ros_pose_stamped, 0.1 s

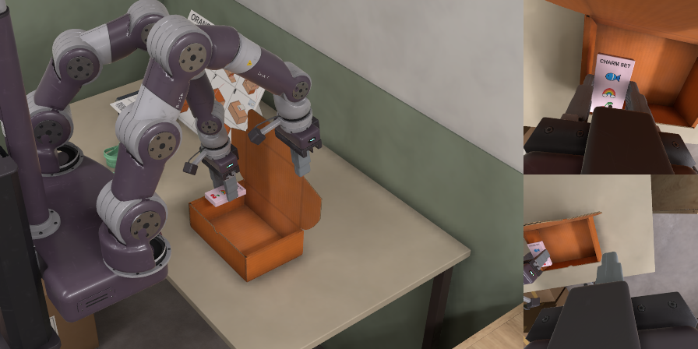R 453 -196 330, 17 0 -98, -1 -100 0, 0. L 432 72 116, 16 -1 -99, 0 -100 1, 48. Base. Camera -429 -1271 1349, 47 65 -60, 81 -58 0
right_pose: {position: {x: 0.4526, y: -0.1958, z: 0.3303}, orientation: {x: -0.996, y: 0.003, z: -0.087, w: 0.001}}
right_gripper: {position: 0.0000}
left_pose: {position: {x: 0.4322, y: 0.0723, z: 0.1158}, orientation: {x: 0.997, y: 0.001, z: 0.079, w: 0.003}}
left_gripper: {position: 0.0478}
base: {forward: 0.0000, left: 0.0000, turn_left: 0.000}

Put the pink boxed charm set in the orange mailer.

right_pose: {position: {x: 0.4515, y: -0.2006, z: 0.3299}, orientation: {x: -0.996, y: 0.004, z: -0.087, w: 0.002}}
left_pose: {position: {x: 0.4315, y: 0.0684, z: 0.1167}, orientation: {x: 0.997, y: 0.000, z: 0.079, w: 0.001}}
left_gripper: {position: 0.0402}
